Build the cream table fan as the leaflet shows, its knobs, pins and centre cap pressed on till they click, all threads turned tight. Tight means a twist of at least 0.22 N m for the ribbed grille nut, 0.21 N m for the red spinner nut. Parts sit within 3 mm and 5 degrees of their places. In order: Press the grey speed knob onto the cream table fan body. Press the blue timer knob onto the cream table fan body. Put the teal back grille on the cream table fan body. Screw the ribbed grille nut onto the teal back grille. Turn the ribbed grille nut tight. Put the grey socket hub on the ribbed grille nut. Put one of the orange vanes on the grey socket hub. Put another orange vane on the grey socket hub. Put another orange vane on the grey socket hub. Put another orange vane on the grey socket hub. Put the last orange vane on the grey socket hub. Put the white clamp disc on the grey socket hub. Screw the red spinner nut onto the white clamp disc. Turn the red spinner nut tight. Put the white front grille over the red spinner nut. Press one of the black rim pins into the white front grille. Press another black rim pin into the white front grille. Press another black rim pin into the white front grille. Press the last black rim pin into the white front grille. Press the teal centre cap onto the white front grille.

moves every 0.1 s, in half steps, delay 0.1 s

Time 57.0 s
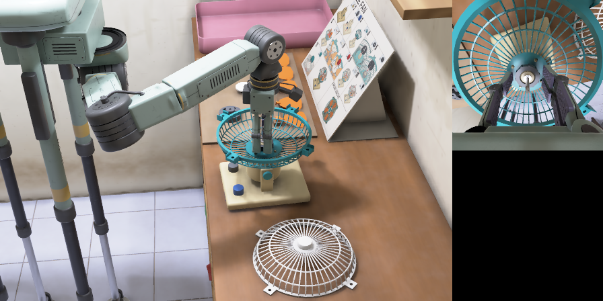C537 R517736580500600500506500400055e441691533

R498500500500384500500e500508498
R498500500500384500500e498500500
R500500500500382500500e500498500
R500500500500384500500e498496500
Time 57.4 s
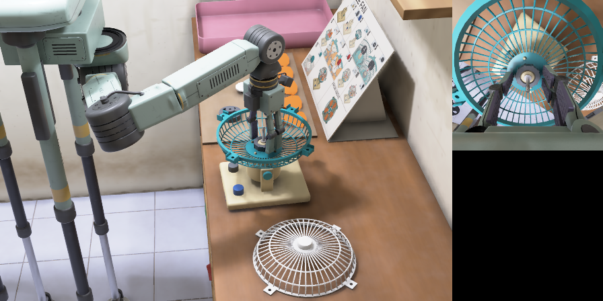C537 R516736580500600500581500442055e441692533

R500500500500386500500
R500500500500386500500e498498500
R500500502500382500500e500500500
R500498500500384500500e498490502
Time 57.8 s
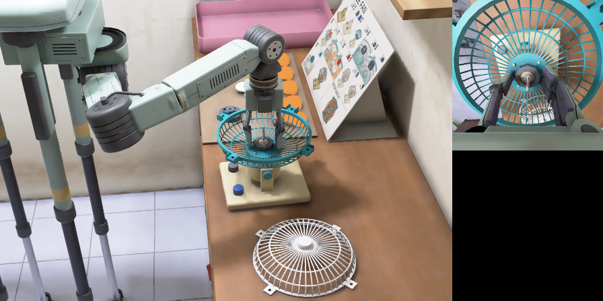C537 R516736580500600500597500525055e441692533

R500500500500410500460e498492502
R500500498500458500460
R500500500500488500460
R500500500500500500460
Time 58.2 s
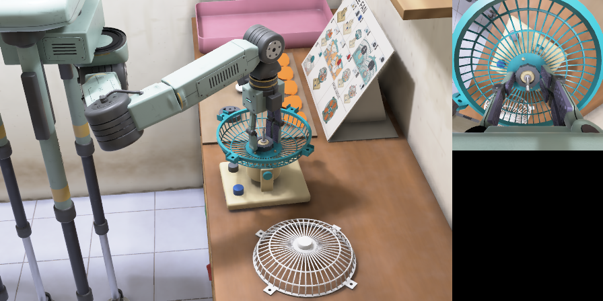C537 R516736580500600500579500562046e441691533

R500500500500500500490
R500500500500500500490
R500500500500500500490
hold
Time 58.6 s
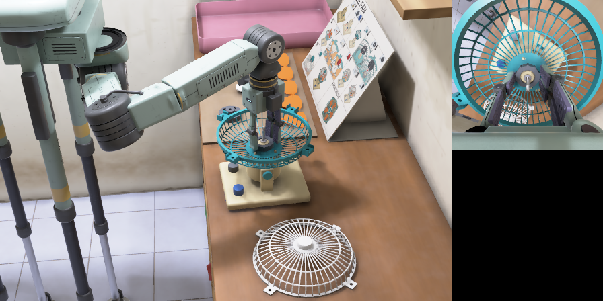C537 R516736580500600500579500562045e441691533

R500500500500526500500
R500500500500574500500
R500500500500606500500
R500500500500616500500e484450514
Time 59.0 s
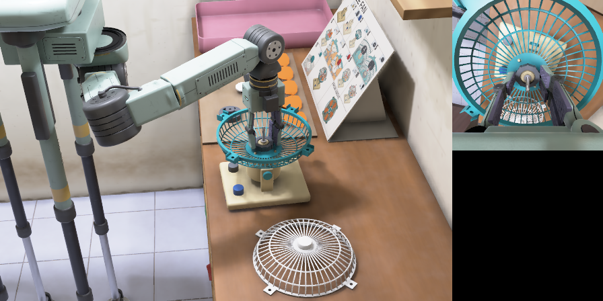C537 R516736580500600500598500519045e439687534

R500500500500614500500e494476508
R500500500500614500500e498490504
R500500500500618500500e502502500
R500500500500618500500e500494502
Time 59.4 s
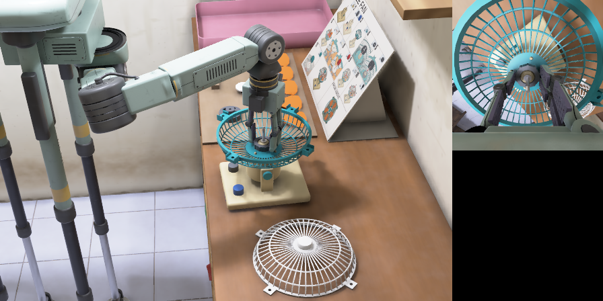C537 R516736580500600500578500437045e438683535

R500500500500616500500e500500500
R500500500500618500500e500500500
R500500500500614500500e502506498
R500500500500618500500e498494502
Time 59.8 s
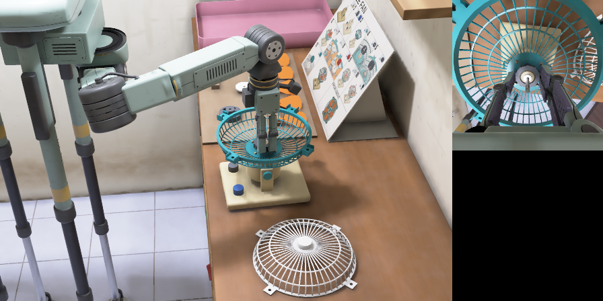C537 R516736580500600500501500400045e438683535

R500500500500618500500e500500500
R500500500500618500500e500504498
R500500500500616500500e502504498
R500500500500616500500e500500500
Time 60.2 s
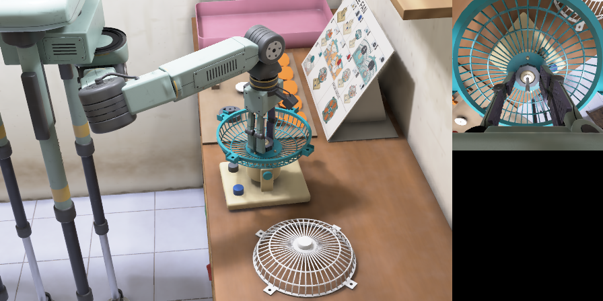C537 R516736580500600500423500436045e438683535

R500500500500616500500e502498502
R500500500500616500500e498496502
R500500500500616500500e498498500
R500500500500618500500
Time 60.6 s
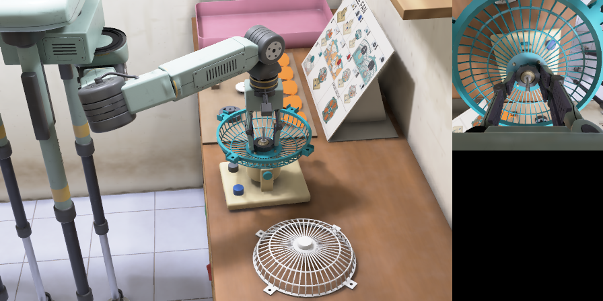C537 R516736580500600500402500518045e438682535

R500500500500590500500
R500500500500542500500
hold
hold
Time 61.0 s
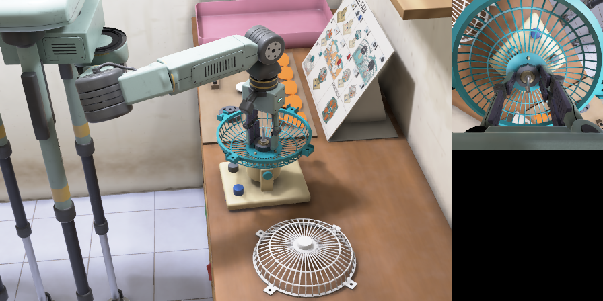C537 R516736580500600500417500556045e437678537

R500500500500500500510
hold
hold
hold
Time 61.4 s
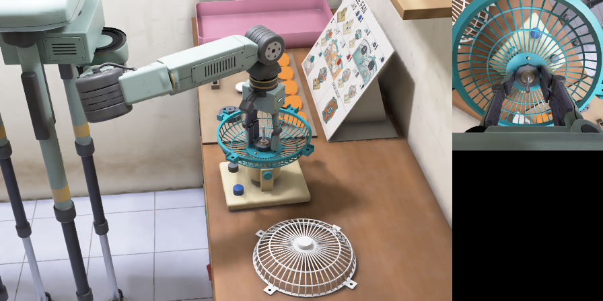C537 R516736580500600500417500556056e437678537

R500500500500490500500
R500500500500450500500e508528490
R500500500500408500500
R500502500500388500500
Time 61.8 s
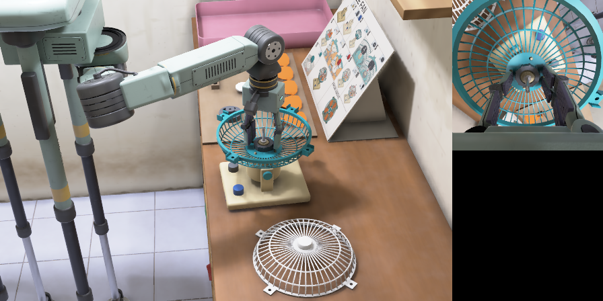C537 R516736580500600500403500523055e438683535

R500500500500384500500
R500500500500386500500
R502500500500382500500
R502500500500382500500e506512498
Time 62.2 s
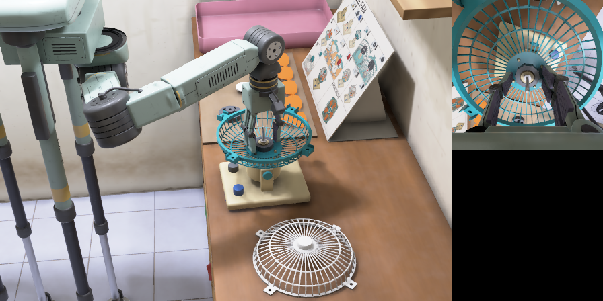C537 R516736579500600500420500441055e441692533

R500500502500382500500e502496502
R498500502500386500500e498492502
R500500500500386500500
R500500500500382500500e500500500
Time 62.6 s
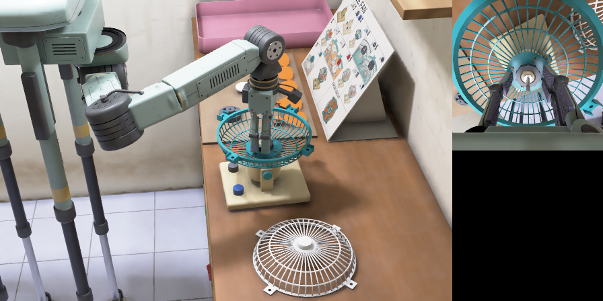C537 R516736580500600500494500400055e441692533

R500500500500382500500
R500500500500384500500e498496500
R500500500502384500500e498498500
R500500500500382500500e496494500
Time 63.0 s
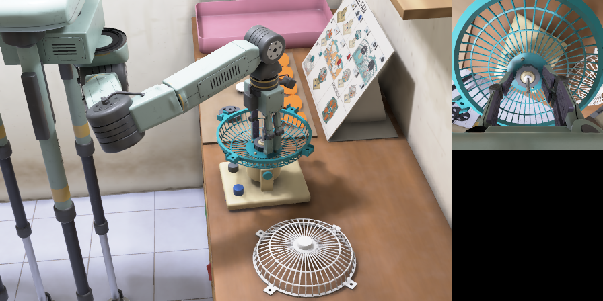C537 R516736580500600500574500433055e441692533

R500500500500384500500e500500500
R500500500500382500500e500500500
R500500500500384500500e500500500
R498500500500386500500e498496500
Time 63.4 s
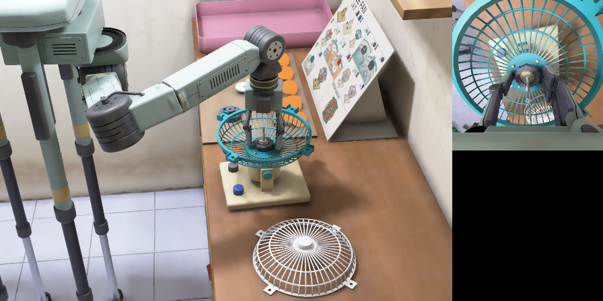C537 R516736580500600500599500515055e441692533

R498500500500394500460e496494500
R500500500500432500460
R500500500500476500460
R500500500500496500460
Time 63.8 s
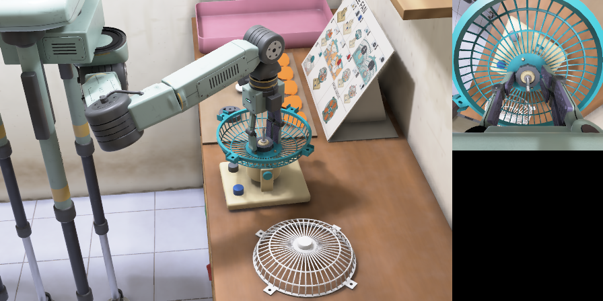C537 R516736580500600500579500562046e441692533

R500500500500500500490
R500500500500500500490
R500500500500502500490
hold
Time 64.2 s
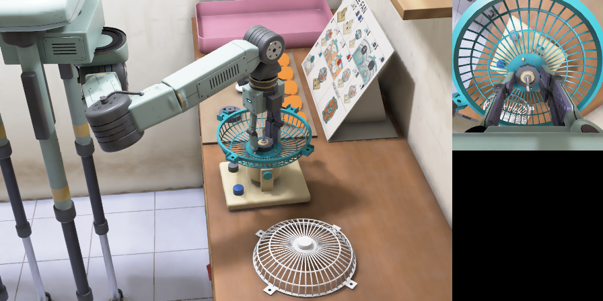C537 R516736580500600500579500562045e441692533

R500500500500508500500
R500500500500546500500
R500500500500586500500e488464508
R500500500500606500500
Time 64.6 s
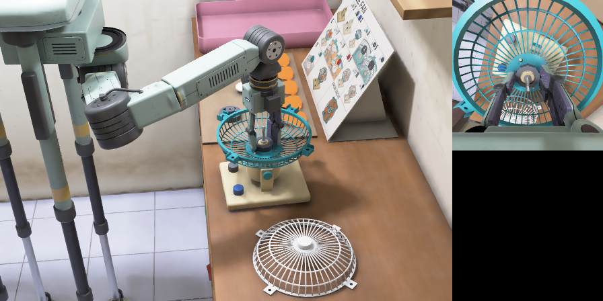C537 R516736580500600500594500533045e440688534

R500500500500610500500
R500500500500612500500e494482506
R500500500500610500500e498492504
R500500500500610500500e502506498
